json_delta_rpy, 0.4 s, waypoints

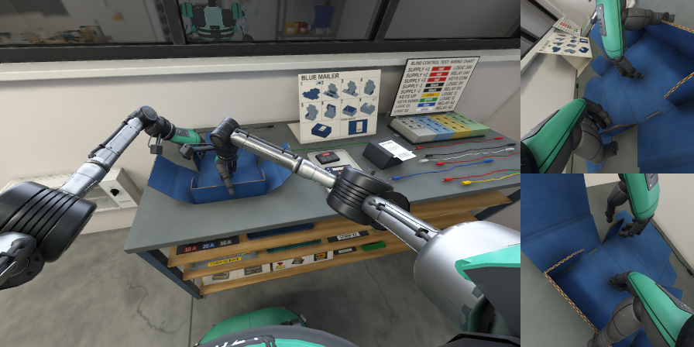R 524 9 38, -34 -8 -94, 92 19 -35, 96, tips 15 -12 123, 21 106 124, 5 107 126, -13 107 122, -28 104 102. L 678 125 56, 24 7 -97, -19 98 2, 31, tips 14 -24 125, 21 -70 125, 4 -70 125, -12 -71 122, -28 -73 109. Base. Head -12 41. Camera 112 -16 498, 69 -15 -71, -20 -98 2

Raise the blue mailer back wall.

{"right": {"position": {"x": -2.1, "y": -4.1, "z": -16.1}, "rotation": {"roll": -0.5, "pitch": 1.7, "yaw": -0.2}, "grip": 0.92, "thumb": {"thumb_x": 0.9, "thumb_y": 11.0, "thumb_z": 3.0}, "index": {"index_x": 0.0, "index_y": -0.2, "index_z": 0.2}, "middle": {"middle_x": -2.3, "middle_y": -1.1, "middle_z": 1.0}, "ring": {"ring_x": 0.0, "ring_y": 0.1, "ring_z": 0.0}, "little": {"little_x": 0.1, "little_y": 0.3, "little_z": -0.6}}, "left": {"position": {"x": 2.5, "y": -0.1, "z": -2.3}, "rotation": {"roll": 0.0, "pitch": 0.2, "yaw": 0.0}, "grip": 0.16, "thumb": {"thumb_x": 2.0, "thumb_y": -14.5, "thumb_z": -2.0}, "index": {"index_x": 1.0, "index_y": 6.5, "index_z": -0.5}, "middle": {"middle_x": -0.5, "middle_y": 6.5, "middle_z": -1.0}, "ring": {"ring_x": 0.0, "ring_y": -0.7, "ring_z": 0.0}, "little": {"little_x": 0.1, "little_y": -0.6, "little_z": 0.0}}, "base": {"forward": 0.1, "left": 0.5, "turn_left": 0.0}, "head": {"pan": 0.6, "tilt": 0.0}}
